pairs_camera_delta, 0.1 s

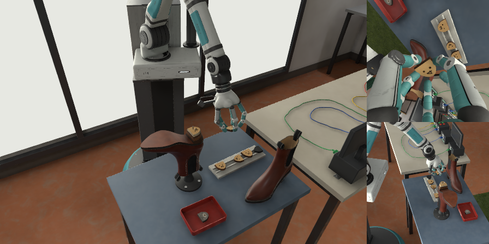R 193 14 1110, 24 91 32, 81 -37 45, 51, tips 0 -34 146, 26 -7 151, 20 27 147, -20 27 147, -26 -6 150. Base. Camera 951, 0 -79 -62

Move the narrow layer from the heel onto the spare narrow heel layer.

position x=+26 y=+29 z=+39 rotation rx=+6.0 ry=-4.6 rz=+1.7 grip=-1 thumb thumb_x=+0 thumb_y=+0 thumb_z=+0 index index_x=-14 index_y=+2 index_z=-5 middle middle_x=+0 middle_y=+0 middle_z=+0 ring ring_x=+0 ring_y=+0 ring_z=-1 little little_x=+14 little_y=+1 little_z=-5
